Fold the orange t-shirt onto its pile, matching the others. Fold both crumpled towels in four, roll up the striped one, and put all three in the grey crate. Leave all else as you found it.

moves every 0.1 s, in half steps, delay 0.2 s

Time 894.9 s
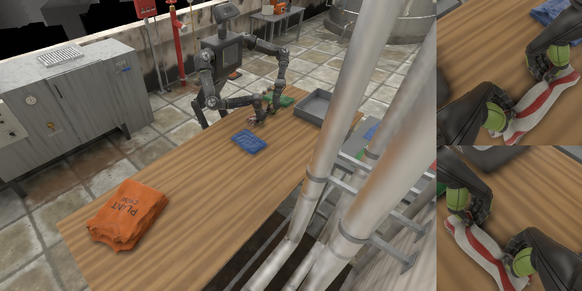C543 R565769614472582549577550460003t517542621i521559623m505560623r488559622l472561609e484727603 L588769636451582528460450577003t518458621i521440624m504440624r487441622l472440609e618692713

Rl500499500 Lr500502500l500502500
Rt502521490i499486495m500493498r500498500l501498500 Lt501479490i500516494m500507497r500502500
Ri500486495 Lr500502500
R499498501m500493498r500498500 L499498501t501478490l501501500
R497490503t502522490i500485495l500499500 L497490503i499516494
R497480503499500499500 L496480504499500499500i499517494m500507497l500501500
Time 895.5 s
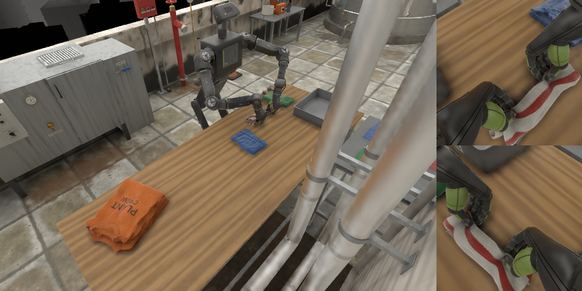C543 R565769614472582550577550460002t517542622i521558624m504559624r488556622l473558609e484727603 L588769636450582528460450577002t518458622i521440625m504442624r487444622l472443609e618692713

R499468501497500497500t502523489m500493497r500499500l500499500 L497468503496500496500r500502500e507478504
R499460501496500496500t502524488i498484494m500492497r500498500l500498500 L497460503496500496500t501478489m501508497l500501500
R499456501496500496500 L497456503496500496500t501477489
R500456500496500496500 L499456501496500496500i499517494l500501500
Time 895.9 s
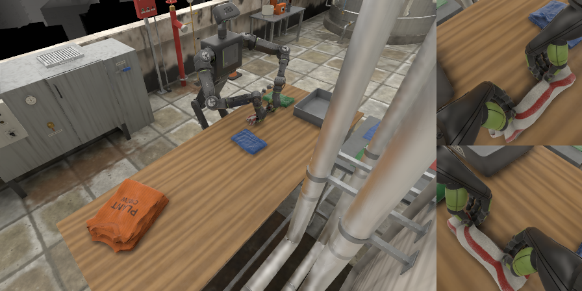C543 R565763614474584548578548459002t517541622i522558625m504558624r487555622l473556609e483726601 L587764637452584526459452577002t517458622i521440625m504442624r487446622l472444609e619688714

R501456499496500496500 L500456500496500496500m500508497r500502499
R501458499496500496500m501492497 L500458500497500497500i499518493l500501500
R501458499 L500458500497500497500t501476489m500509497l500501500
R501456499497500497500t502525488 L501458499496500496500t501476488i499519493l500501500
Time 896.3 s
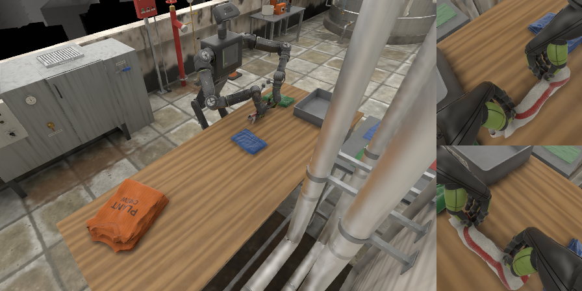C543 R565754614476586545579544457002t516541622i520558625m503557624r487554622l473555609e484724599 L588755637455586523457456579002t517458622i521441626m504442625r487447622l472445609e621684716

R503456497496500496500i499483494r500499500 L503456497496500496500m501509496r500502500l500501500
R504458496496500496500l500499500 L503458497496500496500t502475488l500501500
R504458496496500496500 L503458497496502496500m501509496e503472500
R504458496496500496500t503526488r500499499 L503458497496502496500l500501500e503474503
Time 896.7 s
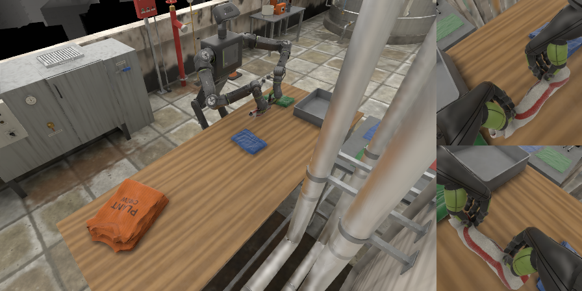C543 R566745613479588543580541456002t516541623i519558625m504557625r487553622l472555609e485721597 L588746636457588520456460580001t517458623i520441626m504443626r487447622l472446609e621680718

R506456494496500496500i501482493m501492497 L504458496496500496500i500520492r501502500
R506456494496500496500 L507458493496500496500m500510495
R506458494496500496500m500491496r500499500l500499500 L507460493497500497500
R507460493496500496500t502526487m500490496 L507458493497500497500
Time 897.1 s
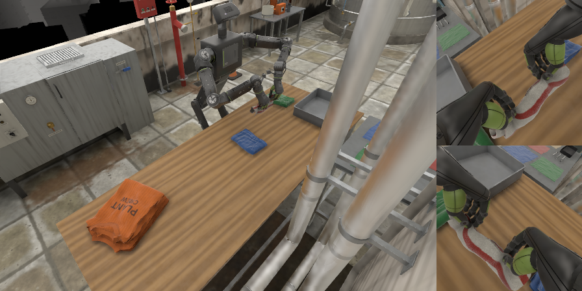C543 R568737612482590540581536455002t517542623i522558626m504558625r487552621l472554609e488717596 L590737634460590518455464582001t518458623i523442626m505443626r488448622l472447609e622675718

R506466494r500499500 L507466493497500497500t501474487r500501499l500501500
R503476497499500499500r500499500 L504476496499500496500
R501486499t502527487 L501486499
hold
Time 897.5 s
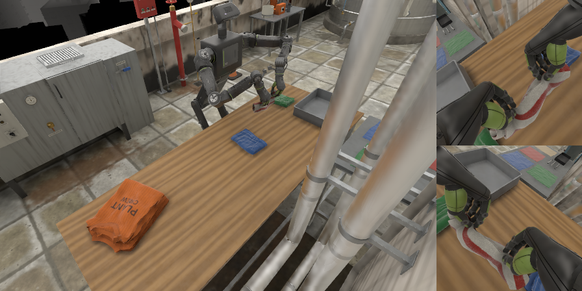C543 R569730610484591538582534454001t517542623i523558626m504557626r487551621l472553609e490714594 L592730633462591516454467582000t517458623i524442626m504443626r488449622l472448609e622672718

R497498500i497481492l500499500
Rr500499500
hold
hold
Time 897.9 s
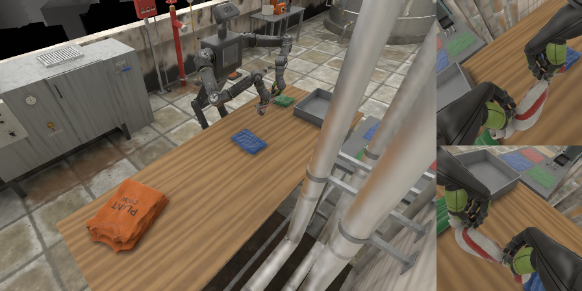C543 R569729610484591538582533454001t516542623i520559626m504557626r487551621l472553609e491714594 L592730632463591516454467582000t517457623i524442626m504443626r488449622l472448609e622671718

Ri501480492
R497500500
hold
R497498500m501490495
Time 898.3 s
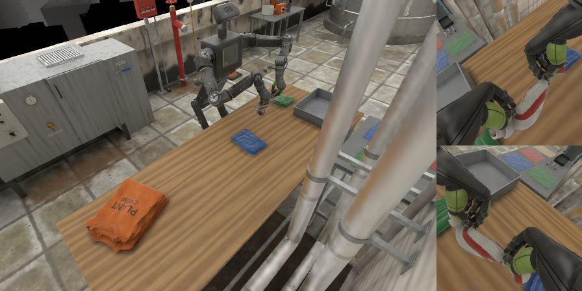C543 R569730610484591538582534454001t517542623i522559626m504557626r487550622l472552609e490714594 L592730632463591516454467582000t517457623i524442626m504443626r488449622l472448609e622671718

hold
hold
hold
hold
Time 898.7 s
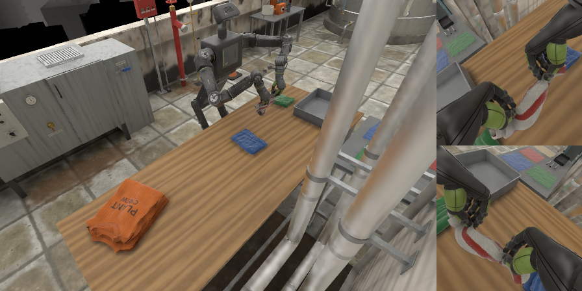C543 R569730610484591538582534454001t518542623i523558626m505557626r487550622l472552609e490714594 L592730633463591516454467582000t517457623i524442626m504443626r488449622l472448609e622671718

hold
B501503500
B503511502
B506522503
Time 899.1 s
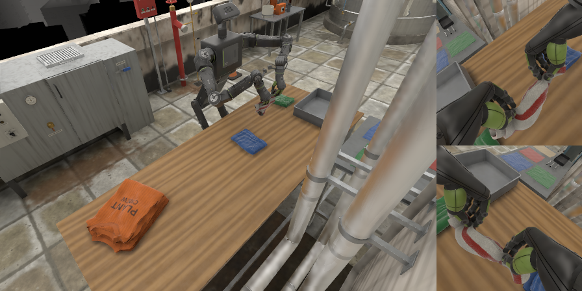C543 R569730610484591538582533454001t518542623i523558626m505557626r487550622l472552609e491714594 L592730633463591516454467582000t517457623i524442626m504443626r488449622l472448609e622671719

L506498506499500501500 B509533505
B512543507
B514551508
B515555508
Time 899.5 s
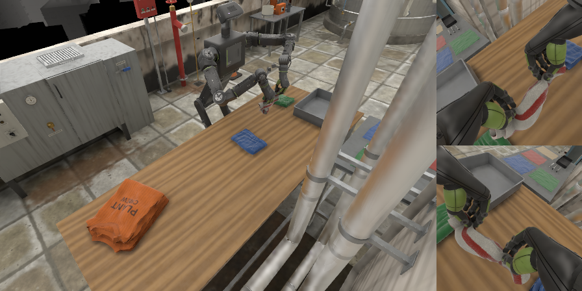C543 R582730617484591538583533455001t518542623i523558626m505557626r487550622l472552609e505714601 L605729641462591515453467582000t517457623i524442626m504443626r488449622l472448609e634672728

B516557508
B516557509
B515554508
B513549508
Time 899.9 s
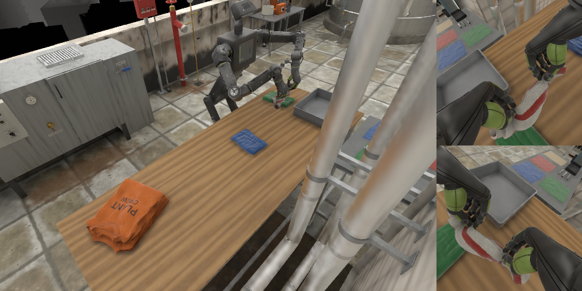C543 R608730633482591537584534457001t518542623i523558626m505557626r487550622l472552609e529714614 L629730656462591514451467580000t517457623i524442626m504443626r488449622l472448609e656671743

B511542507
B509533505
B506522503
B503511501
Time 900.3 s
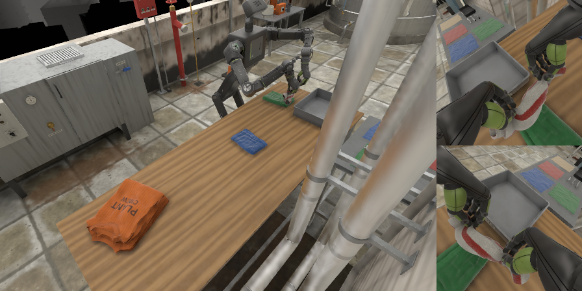C543 R626730645481591536585534459001t518542623i523558626m505557626r487550622l472552609e548714624 L648730670461591513449467579000t517457623i524442626m504443626r488449622l472448609e672671756

hold
hold
hold
hold
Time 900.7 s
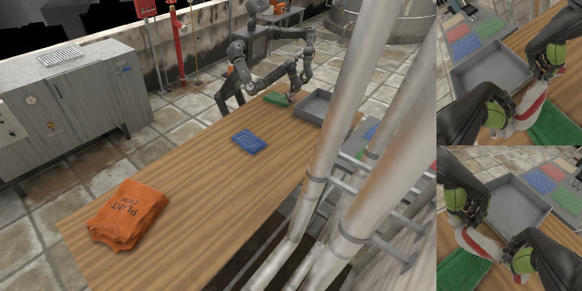C543 R628730646482591537585533459001t518542623i523558626m505557626r487550622l472552609e550714626 L649729670462591513449467579000t517457623i524442626m504443626r488449622l472448609e674671758

hold
hold
hold
hold
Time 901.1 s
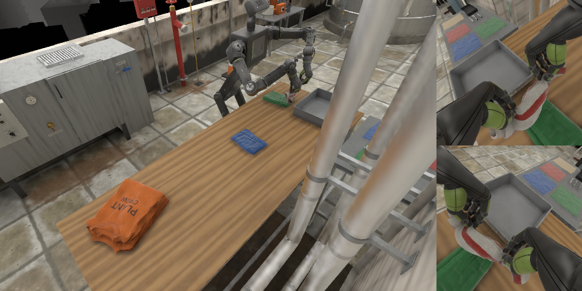C543 R628730647482591537585534459001t518542623i523558626m505557626r487550622l472552609e550714626 L650730671461591513449467579000t517457623i524443626m504443626r488449622l472448609e674671758

R510498502 L510498502
R524498506499502499500 L527498503499502499500
R541498507 L544498504
R552498507497502497500 L555496505499502499500
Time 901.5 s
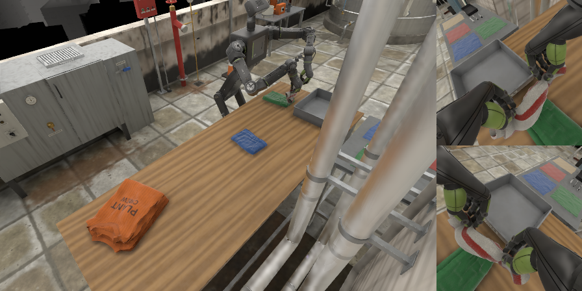C543 R630730647482591537585533459001t518542623i523558626m505557626r487550622l472552609e551714626 L651730671462591513449467579000t517457623i524443626m504443626r488449622l472448609e674672759

R553498506497504497500 L558496502497504497500
R551498503497504497500 L554498498497504497500
R548496497497504497500 L550498493497504497500
R544496493497504497500 L549496492
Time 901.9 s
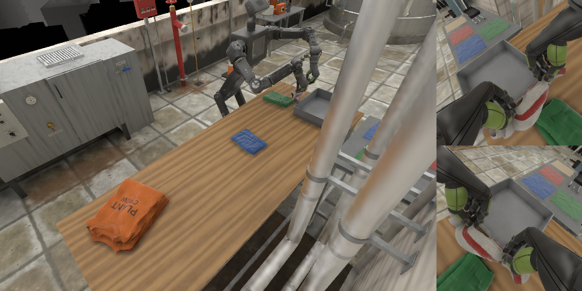C543 R643730648484592536584531456001t518542623i523558626m505557626r487550622l472552609e562711630 L665730671463592513451469581000t517457623i524443626m504443626r488449622l472448609e675673761

R542498490497504497500 L546496489499504499500
R542498487497502497500 L543498486497504497500
R539502481497502497500 L541502480
R540508478497502497500 L540508476499500496500e495502464
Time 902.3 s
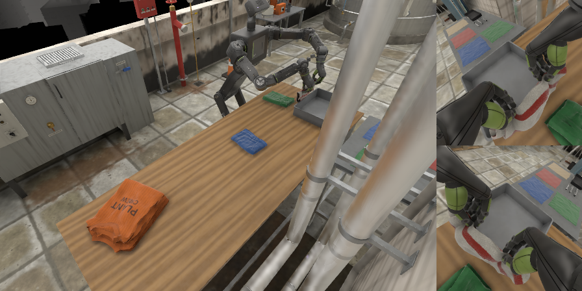C543 R652730646486593535584530454001t518542623i523558626m505557626r487550621l472552609e567708632 L675729669465593513453471583000t517457623i524442626m504443626r488449622l472448609e674674760

R537520475497502497500 L537520475499500496500
R531530475497500497500 L533528476497500497500
R519536483497500497500 L521536484
R506542492 L507542493499500499500
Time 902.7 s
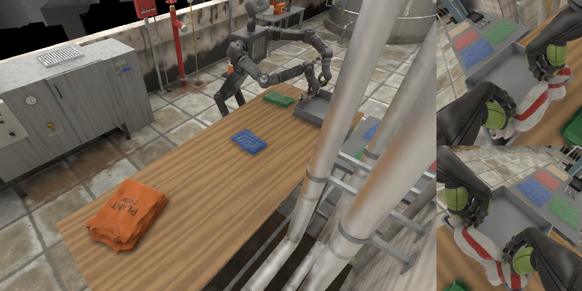C543 R662733641488593534584528453001t518542623i523559626m505558626r487550621l472552609e573705635 L684733664467594512452473584000t517457623i524442626m504443626r488449622l472448609e673675754

R499548499 L500546497
R497550500 L499550499
R497544500 L499544499
R497532500 L497532500
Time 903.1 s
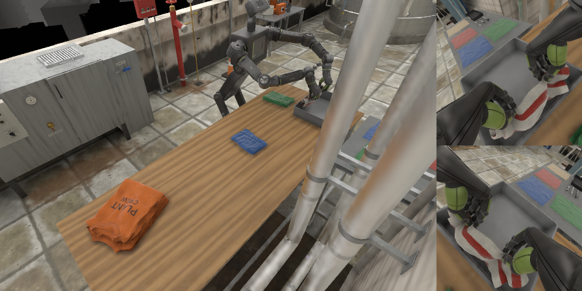C543 R664745639488594533584527453001t518542623i523559626m505558626r487550622l472552609e574708638 L687745662467594511452473584000t517457623i524442626m504443626r488449622l472448609e672682750

R497518500 L496516501
hold
hold
hold
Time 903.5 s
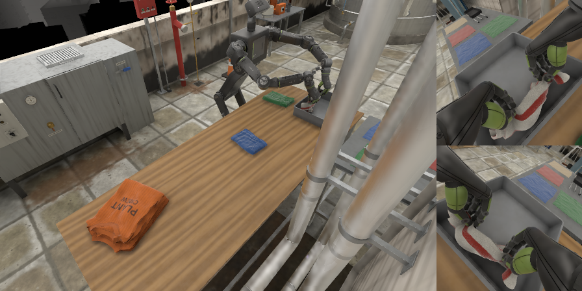C543 R664750639489594533584527453001t518542623i523559626m505558626r487550621l472552609e573710639 L687750662467594511452473584000t517457623i524442626m504443626r488449622l472448609e672684750

hold
hold
R497496500
hold
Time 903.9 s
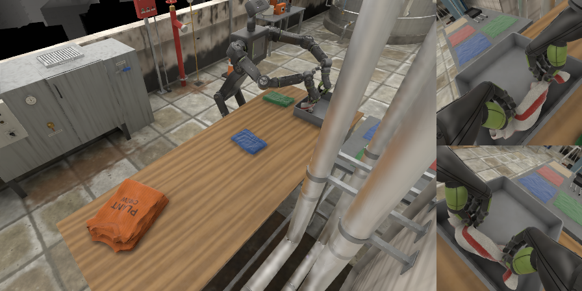C543 R664750639489594533584527453001t518542623i523559626m505558626r487550621l472552609e573710639 L687749662467594511452473584000t517457623i524442626m504443626r488449622l472448609e672684750

hold
hold
hold
hold
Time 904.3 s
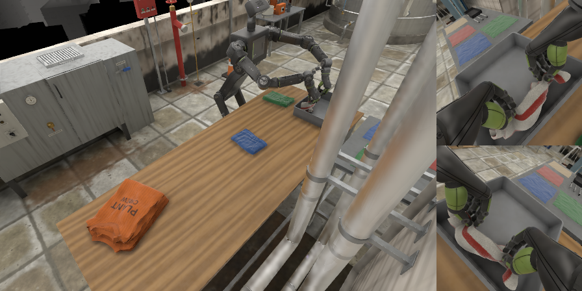C543 R664749639489594533584527452001t518542623i523559626m505558626r487550621l472552609e573710639 L687749662467594511452473584000t517457623i524442626m504443626r488449622l472448609e672684750

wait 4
L497498500
R492504499 L492506499
R486514499 L486514499501500501500
R486518499501500501500 L486518499e495504488
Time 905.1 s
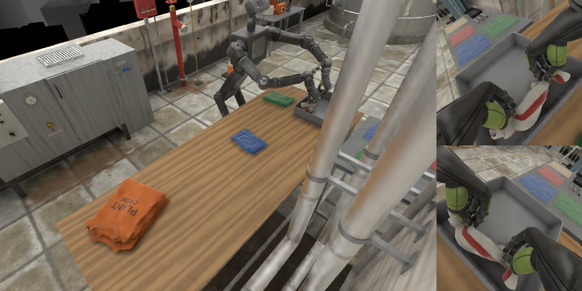C543 R664750639489594533584527453001t518542623i523559626m505558626r487550621l472552609e573711639 L686750662467594511452473584000t517457623i524442626m504443626r488449622l472448609e671685750

R489518499 L490518498
R493518498503500500500 L493516498501500501500
R493520498 L493518501
R497516500501500501500 L497516500501500501500
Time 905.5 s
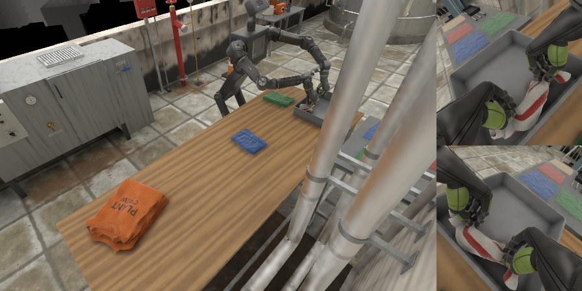C543 R662755639488593534584528453001t518542623i523559626m505558626r487550621l472552609e571712639 L685755661466593512452472583000t517457623i524442626m504443626r488449622l472448609e671686748

R499518501503500503500 L501518501503500503500
R504518502504500504500 L504518502503500503500
R507518502 L507516502503500503500
R508516501503500503500 L508516501505500503500
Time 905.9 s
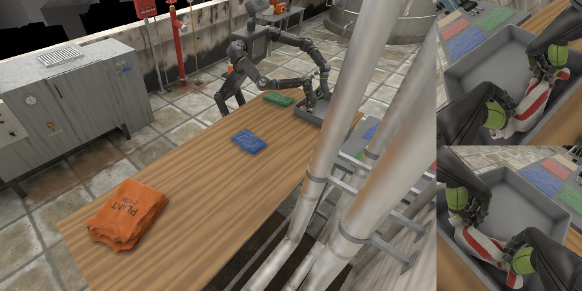C543 R662759639486592536583531454001t518542623i523559626m505557626r487550621l472552609e573712641 L685759662464592514453470583000t517457623i524443626m504443626r488449622l472448609e669689746

R507514499503500503500 L508516501505500503500
R509512498503500503500 L507514499
R509514498503500503500 L509514498501500501500
R509514498 L510512496503500503500
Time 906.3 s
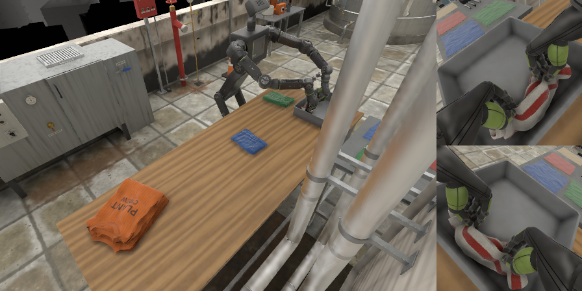C543 R665763639483591538582534455001t518542623i523558626m505557626r487550621l472552609e577710644 L687763661462591516454466582000t517457623i524443626m504443626r488449622l472448609e667691742

R510512496501500501500e529472515 L513512497
R512512492503500503500e540458521 L514512495503500500500
R512508492e542458527 L513510494504500502500
R504504496500502500500 L506506498
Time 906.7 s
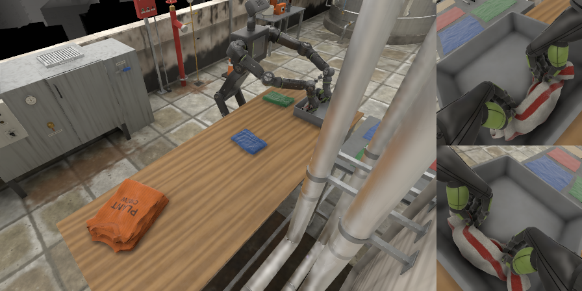C543 R668766638481590540582537456001t518542623i523558626m505557626r487550621l472552609e583704647 L691766660460590518455464581000t517457623i524443626m504443626r488449622l472448609e664693736

Lr500501500
hold
hold
hold
hold
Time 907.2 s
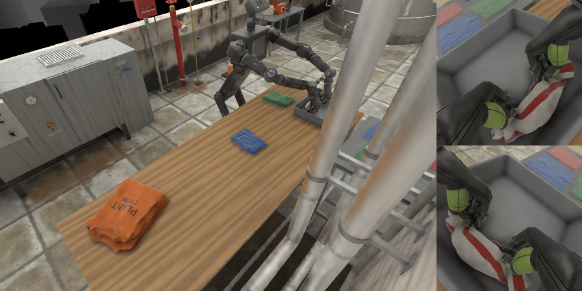C543 R669767637481590540581537455001t518542623i523558626m505557626r487550621l472552609e586702649 L692767660459589519455462581000t517457623i524443626m504443626r487449622l472448609e662694732

R496500498499500499500t501524488i497483493m500491496r500501500l500501500 L499496501497500497500t501478489i496516493m501509496r500500499l500499500
R496498498496500496500t499512495i497491496m499496498r500505500l500505500 L499494501495500494500t500490496i497508497m500504498r500495500l500494500
R497492497493500493500t497495500i498500499m499503499r500510500l500511500e480512480 L501492499492500494500t498506501i498499499m500497499r500493500l500491500
R499490493489500491500t498491501i499503499m500504499r500510500l500508500e479510476 L504488496489500491500t498511502i498496500m500496500r500490500l500490500
R499484493488500489500t498485501i499508499m500509499r500508500l500510500 L502482496489500488500t498516501i498492499m500491499
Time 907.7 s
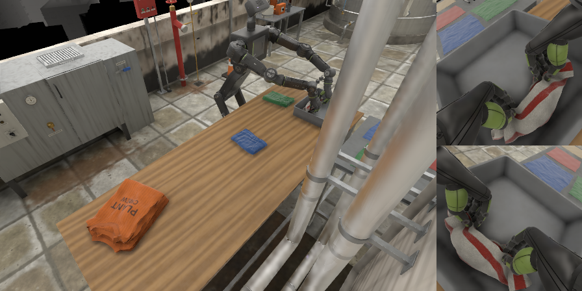C543 R670767637483590539582535455002t517542623i522559626m504557626r487552621l472554609e585703648 L692767660461591517454465582000t517457623i523442626m504443626r487448622l472446609e663694734

R499480499489500488500t498488501i500507500m500506500r500506500l500506500 L499476499489500488500t499512501m500495500r500494500l500494500
R497474503489500488500t498486500i500507500m500506500r500508500l500508500 L497472500488500489500t500511500i500493500m500494500r500492500l500492500
R497470503489500488500t500494500i500505500m500505500r500508500l500507500 L496470501488500489500t500505500i500495500m500495500r500492500l500492500
R497470503491500490500t500498500i500503500 L496470501491500490500l500494500e511482525
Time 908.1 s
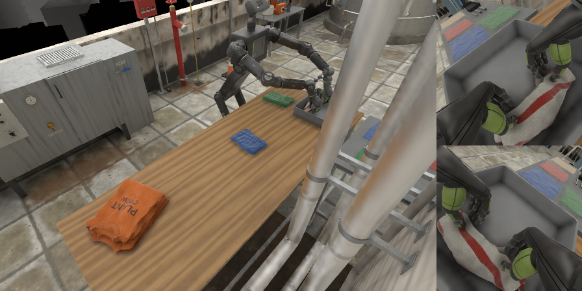C543 R671764635490594532584525452022t515528624i521565625m504566625r487563621l472566609e579706642 L694764658469594510452475584022t515472624i521435625m504435625r487438622l473436609e667692741

R496472501493500493500i500502500 L496472501493500493500i500498500m500497500r500497500e509478516
R496474501496500496500 L496472501495500497500e506484510
R496474501497500497500r500501500l500501500 L496474501497500497500r500499500l500499500
R497472503497500497500 L496472501497500497500
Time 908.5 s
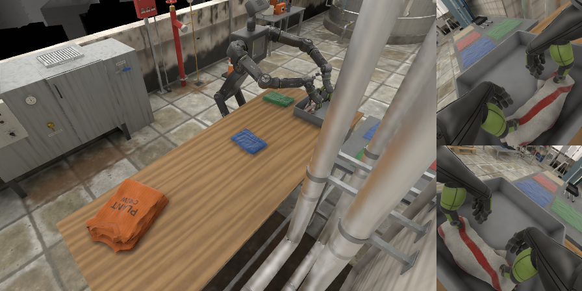C543 R671758635497597524586515451033t515523624i521570625m504570625r487571621l472573609e574707638 L694758658476597503450485585032t515477624i521430625m504430625r487429622l473427609e670688748

R494472502t500499500i500501500m500501500 L493472504497500497500t500501500i500499500m500499500r500499500l500499500
R493472504499500499500 L494472505
R494472505497500497500r500501500l500501500 L493472504499500499500i500499500r500499500l500499500
R494474505497500497500 L493472504497500497500
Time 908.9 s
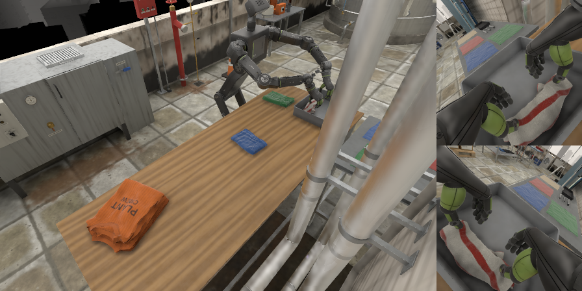C543 R671753636499597523586513450033t515523624i521571625m504571625r487572621l472573609e573707636 L693753659478597501450488586033t515477624i521429625m504429625r487429622l473427609e671685751

R493474504497500497500i500501500m500501500r500501500 L494474505497500497500t500501500i500499500m500499500r500499500l500499500
R493472504 L493474507
R491472505499500499500t500499500m500501500r500501500l500501500 L490472506499500499500i500499500l500499500
R491474508497500497500 L490472506497500497500
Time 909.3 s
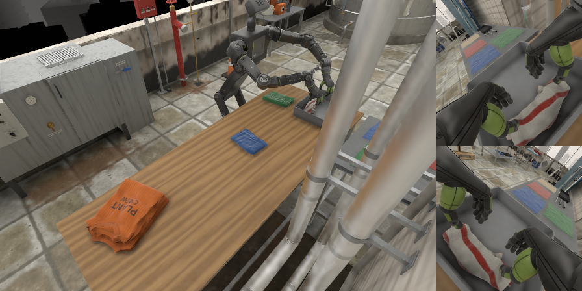C543 R670747637501598521586510450035t515522624i521572625m504572625r487573621l472574609e571706635 L693748659479598499450490586035t515478624i521428625m504428625r487427622l473426609e673683754

R491476508 L490476506497500497500
R493484504 L493484504
R496492501 L497492503
hold
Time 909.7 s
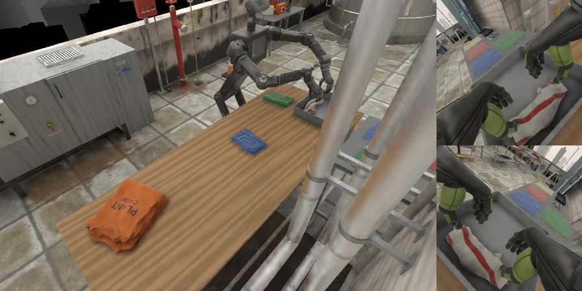C543 R668742638503598519586508450036t514521624i521572625m504572625r487573621l472575609e570705633 L691742661481598498449492586036t515479624i521427625m504427625r487427622l473425609e674680757

hold
hold
hold
hold
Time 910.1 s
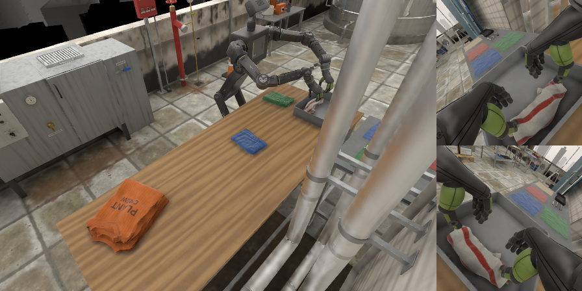C543 R668742638502598519586508450036t514521624i521572625m504572625r487573621l472575609e570705633 L691742661481598498449492586036t515479624i521427625m504427625r487427622l473425609e674680757

L496498498
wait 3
R506506495499500499500t501503500r500496500l501497500 L503506495499500499500t501497500i500501500m500501500r500503500l500503500
R513514488497500497500t501512498i500495500m500498500r500494500l501495500 L509514489497500497500t501489498i500505499m500503499r500505500l500505500
R516518485496498496500t500505500i500496500m500496500l500495500 L512518487497500497500t500496500i500504500m500505500r500505500
